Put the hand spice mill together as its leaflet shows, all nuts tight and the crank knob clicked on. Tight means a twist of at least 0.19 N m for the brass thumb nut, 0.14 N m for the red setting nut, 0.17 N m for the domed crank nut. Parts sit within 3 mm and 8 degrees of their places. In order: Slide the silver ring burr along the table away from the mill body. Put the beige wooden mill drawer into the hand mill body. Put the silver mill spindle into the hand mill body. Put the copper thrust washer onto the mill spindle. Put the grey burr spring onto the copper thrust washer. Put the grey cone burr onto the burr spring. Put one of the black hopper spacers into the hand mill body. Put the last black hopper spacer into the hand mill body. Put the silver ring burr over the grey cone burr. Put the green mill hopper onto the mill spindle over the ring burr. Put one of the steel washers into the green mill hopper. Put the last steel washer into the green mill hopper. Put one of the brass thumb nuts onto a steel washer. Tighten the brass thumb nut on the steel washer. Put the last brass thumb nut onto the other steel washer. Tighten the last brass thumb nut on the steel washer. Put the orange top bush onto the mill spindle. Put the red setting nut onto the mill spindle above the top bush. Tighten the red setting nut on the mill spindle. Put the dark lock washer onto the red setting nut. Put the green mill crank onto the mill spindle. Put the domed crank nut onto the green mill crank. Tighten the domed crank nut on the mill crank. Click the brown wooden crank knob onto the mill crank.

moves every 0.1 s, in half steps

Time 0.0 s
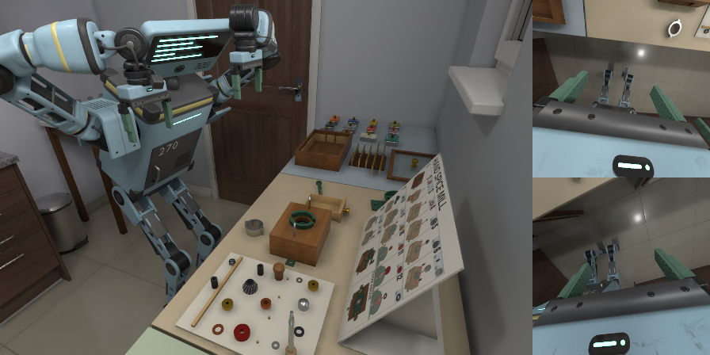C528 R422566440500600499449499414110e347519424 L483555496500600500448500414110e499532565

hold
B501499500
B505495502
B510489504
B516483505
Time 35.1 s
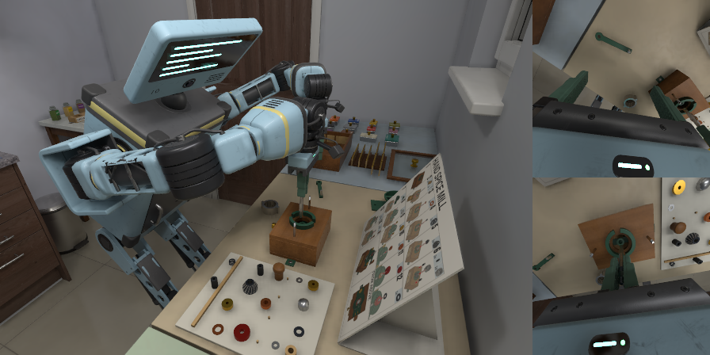C528 R521605421499600500459500409009e465556369 L537602484500600500510500400110e517552559

R500522503
R501508498500500500500
hold
hold
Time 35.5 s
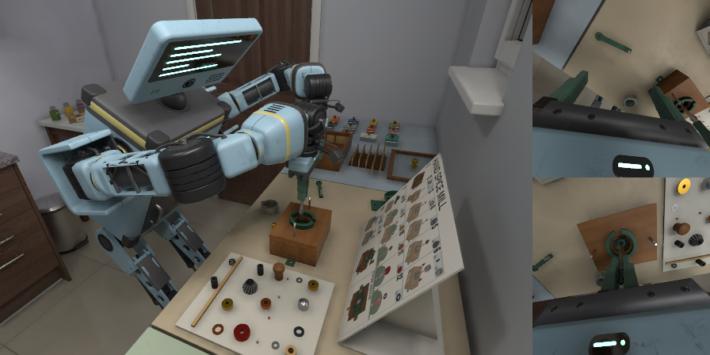C528 R521607421499600500459500409009e466558369 L537602484500600499510499400110e517552559

hold
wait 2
R501506498500500497500
R503514497
R501518496
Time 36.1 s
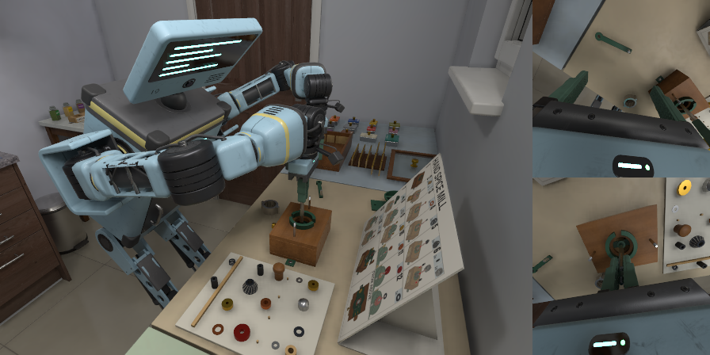C528 R521609420500600500459500409009e466559368 L537602484500600499510500401110e517552559

R501514498501502498500
R500512500
R500510500500500500500
hold
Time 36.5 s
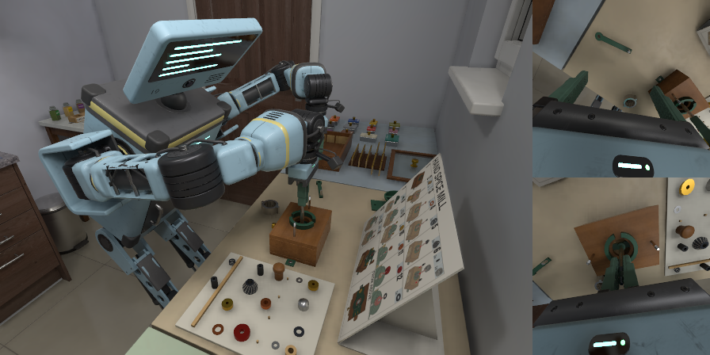C528 R521611420501600500459501409009e466560367 L537602484500600500510500401110e517552559

hold
hold
R500504500
R499508502500500500515
hold
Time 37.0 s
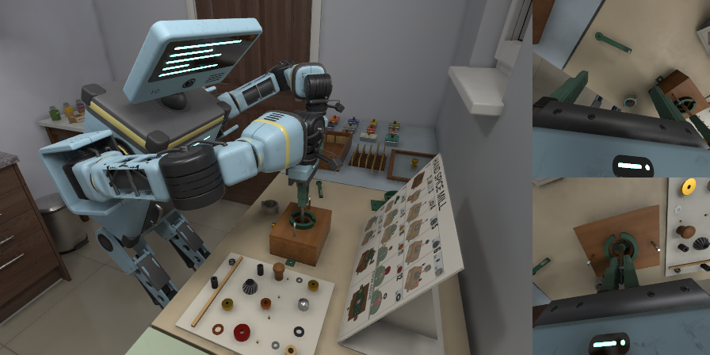C528 R521612420501600500459500409017e466561367 L537602484500600500510500401110e517552559

hold
hold
hold
hold
R500480500
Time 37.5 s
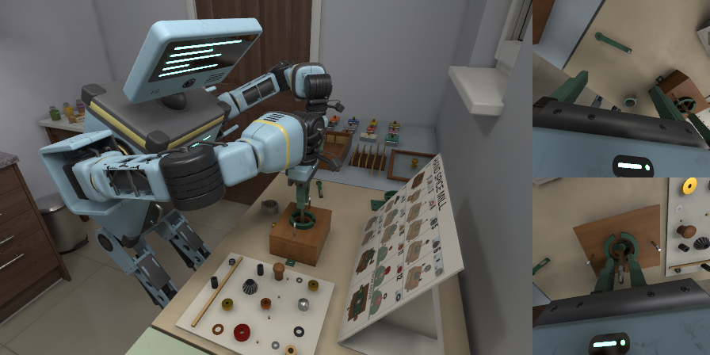C528 R521612420501600500459500409024e466561367 L537602484500600500510500401110e517552559

R500456497
R497422495500502500500
R489402486500506503510e485450503
R469410459504518508500e469454478
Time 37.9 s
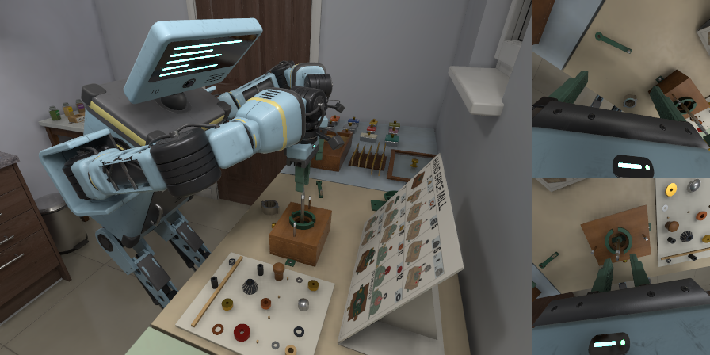C528 R519595418500600501456500410034e464554368 L537602484500600499510499401110e517552559

R449434433507530513500e455474448
R435468411510538516500e442496425
R428490405512540517500e430506415
R423500401513542516500
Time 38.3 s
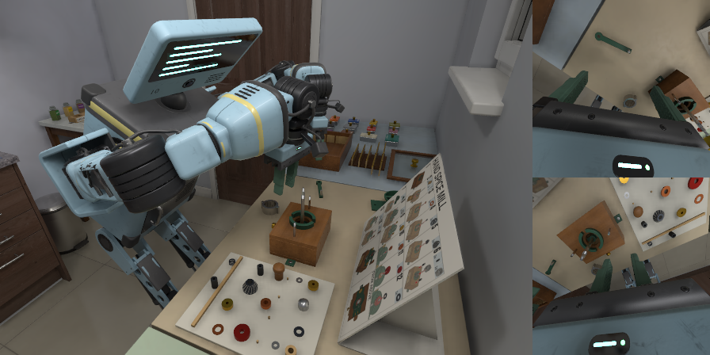C528 R505588399490599510433501426034e452551353 L537602484500600499510499400110e517552559

R424500403514544514500
R424502403516544515500
R426500404517542514500e402524433
R429500404517542511500e397522442
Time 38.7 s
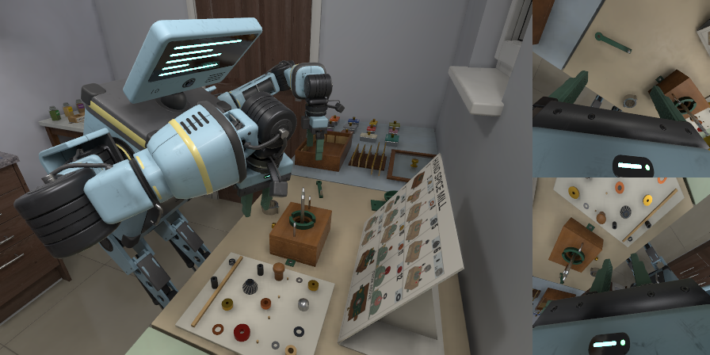C528 R489589379487596526413501452034e432557336 L537602484500600499510499400110e517552559

R427500402517544511500e394528450
R429504404518544509500e392532459
R432512406518542507500e394532468
R443542421516534505500
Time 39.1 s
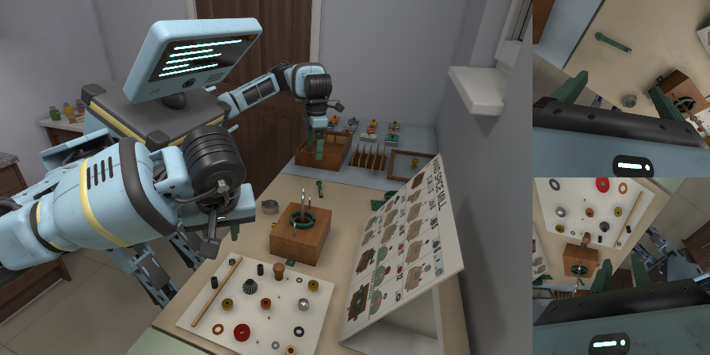C528 R474591358492590542402501481034e408563327 L537602484500600499510499400110e517552559

R459576443512524504500
R478606470506514502500
R492620488
R498622499
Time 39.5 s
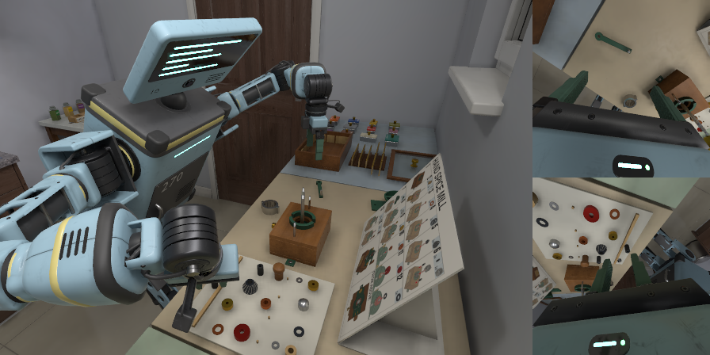C528 R470614353495588547401500490034e397573325 L537602484500600499510499401110e517552559

R500616500e491526498
R500590500
R500558500
R500528500
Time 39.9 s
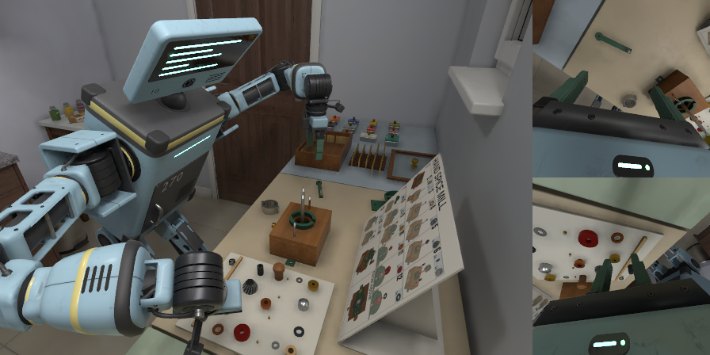C528 R470631353495588547401499490034e396577324 L537602484500600500510500401110e517552559

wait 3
R500500500
hold
hold
R500512500
R500524500
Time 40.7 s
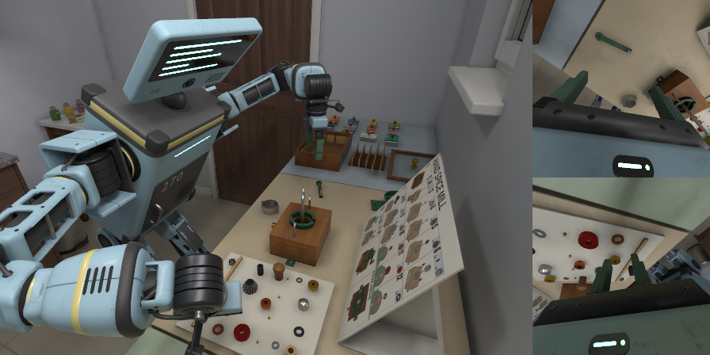C528 R470632353495588546401500490034e396578324 L537602484500600500510500401110e517552559

R498536499501500498500
R500542500
R500536500
R500522500
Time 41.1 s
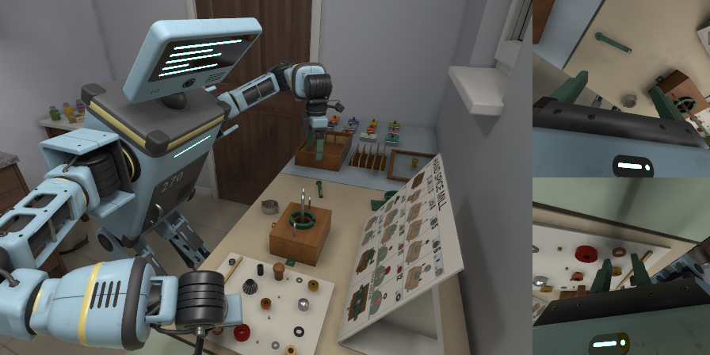C528 R470639353496588547401500490034e397580324 L537602484500600500510500400110e517552559

R500510500
hold
R500500500
R500500500500500500479
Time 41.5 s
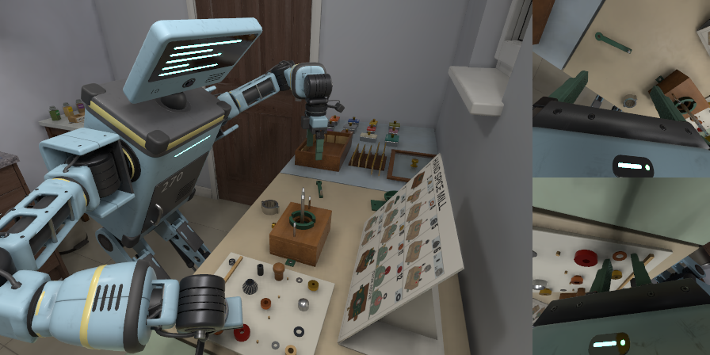C528 R470641353496588547401500490034e397581324 L537602484500600500510500401110e517552559

hold
hold
hold
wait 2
R505482504
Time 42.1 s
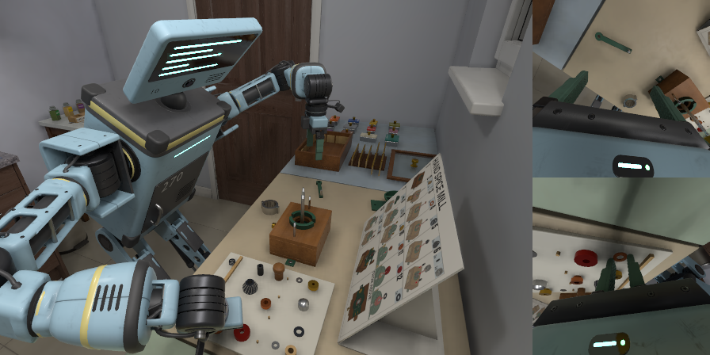C528 R470641353496588547401500490021e397581324 L537602484500600500510500401110e517552559

R513466513500496500500
R534452538500490500500
R555448563500484500500e575478506
R570444575500482500500e595472513
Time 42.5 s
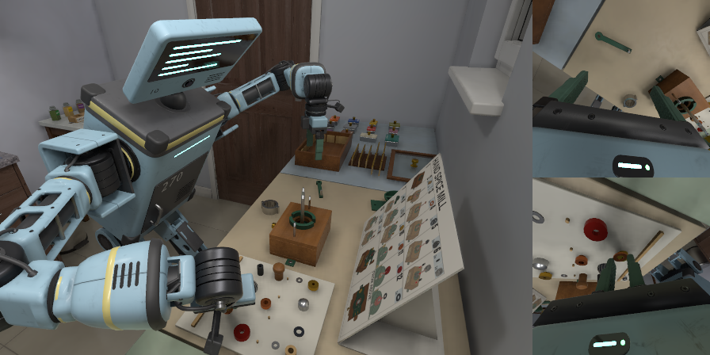C528 R477632360493588546401501483021e405578325 L537602484500600500510500401110e517552559

R574444578500482500500
R574444580500480500500
R573442582500480500500
R572444579500482500500
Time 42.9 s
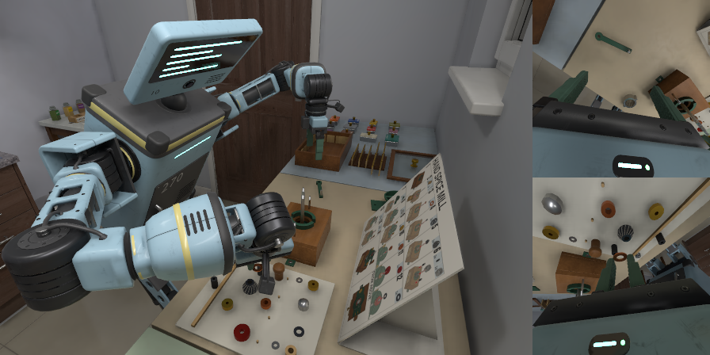C528 R492619377485588544405500469021e427573331 L537602484500600500510500401110e517552559

R574444580501482498500e598468554
R574444580500480500500e601468566
R574442580500480500500e597470574
R574444580500480500500e590468586
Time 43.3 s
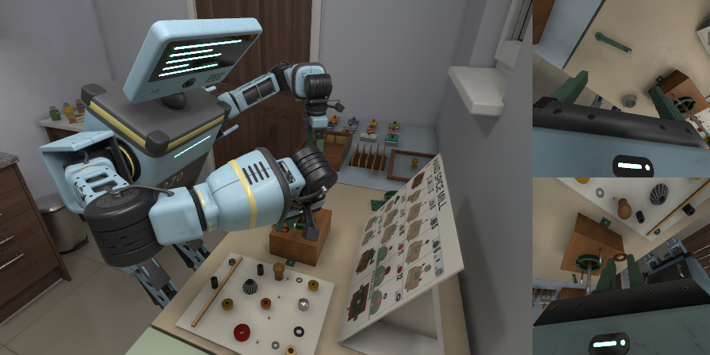C528 R508607394479588542410500456021e448567345 L537602484500600500510500401110e517552559

R572444579501480498500
R570448575500482500500
R562454566500484500500
R542472547500490500500
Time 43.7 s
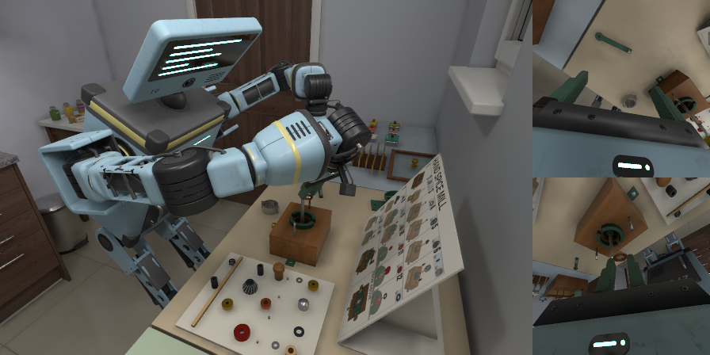C528 R523596410473588539417499443021e466561367 L537602484500600500510500401110e517552559

R523492526501494498500
R511500509
hold
hold
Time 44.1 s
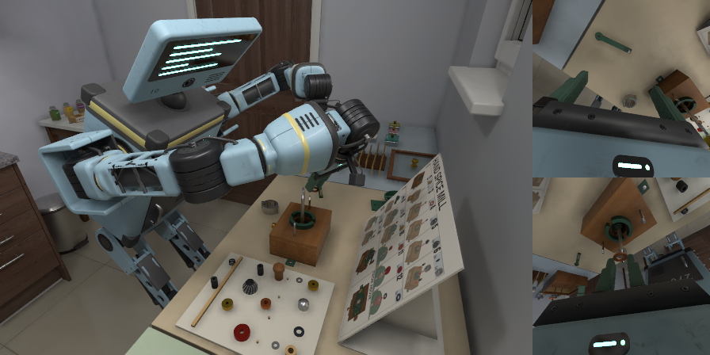C528 R526595414472588539419500441021e469561373 L537602484500600500510500400110e517552559

hold
hold
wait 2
R487500516
R475502531
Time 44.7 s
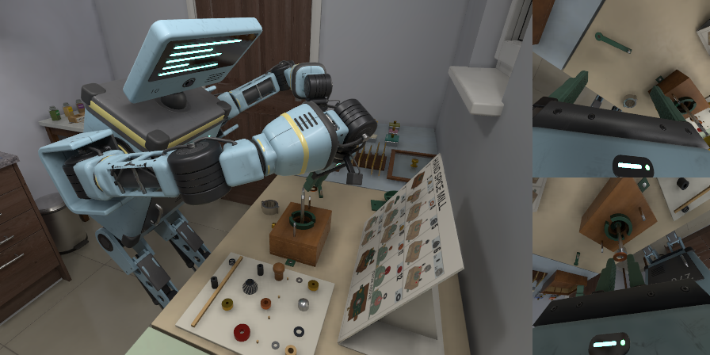C528 R524595416472588539419500441021e468561372 L537602484500600500510500401110e517552559

R471502539498500499500
R475502534e493492489
R484508520e496498492
R494518508e499506494
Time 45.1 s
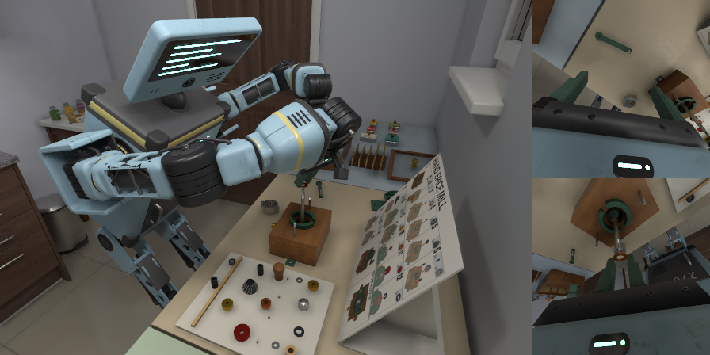C528 R520596422473588538419500441021e467560369 L537602484500600499510499401110e517552559

R499524502e499510494
R500528500
R501534498
R501546498
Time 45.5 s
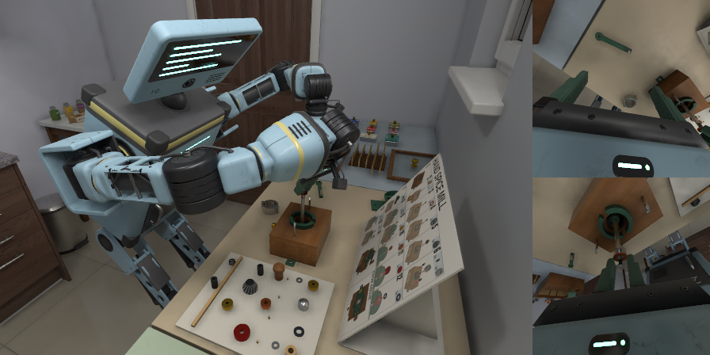C528 R520603421473588538419500441021e467563368 L537602484500600499510499401110e517552559

R502560501
R500570500
R500566500
R500556500e501524496
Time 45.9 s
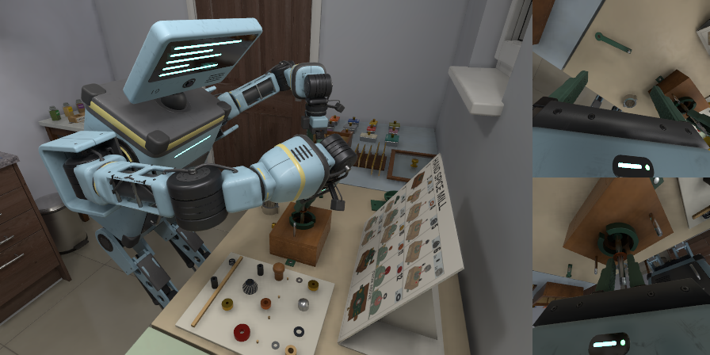C528 R520617421473588538419500441021e467571366 L537602484500600500510500401110e517552559

R500546500e501516498
R500536500
R500518500
R500508500
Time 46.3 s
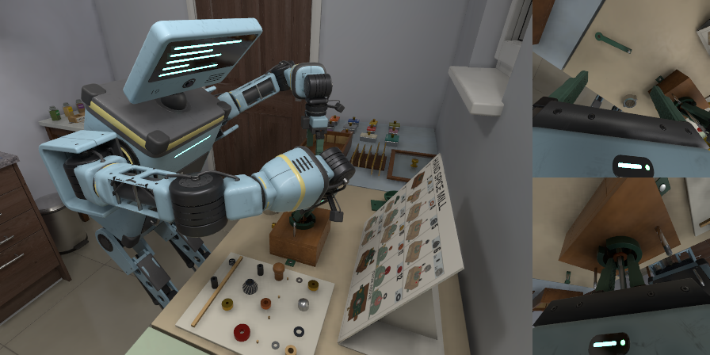C528 R520623421473588538419500441021e467574366 L537602484500600500510500401110e517552559

hold
hold
R500500500500500500510
hold
hold
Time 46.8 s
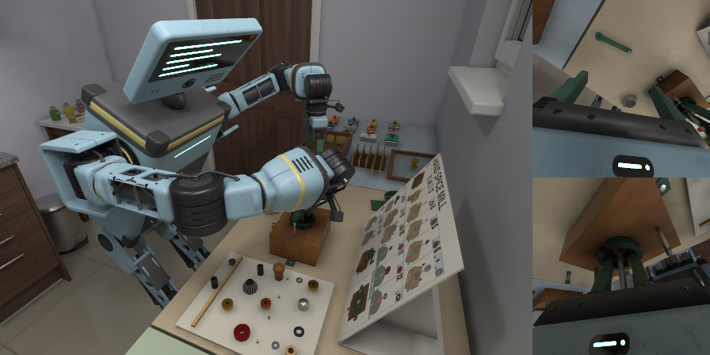C528 R520623422473588538419500441031e467574366 L537602484500600500510500400110e517552559

hold
hold
hold
R501484498
R505464494
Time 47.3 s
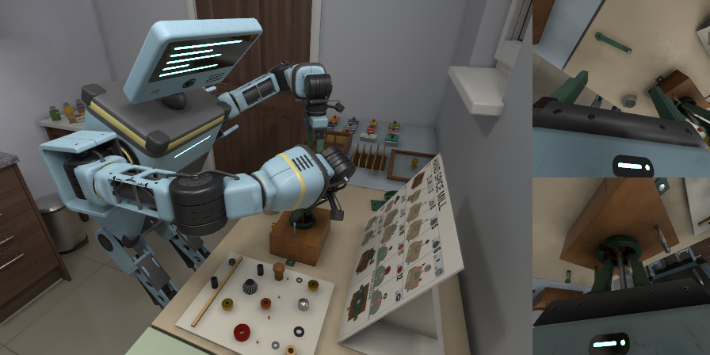C528 R521621421473588538419500441031e467573366 L537602484500600500510500401110e517552559

R515438481
R521424468
R512428466500498500500
R494454469500494500500e492472494
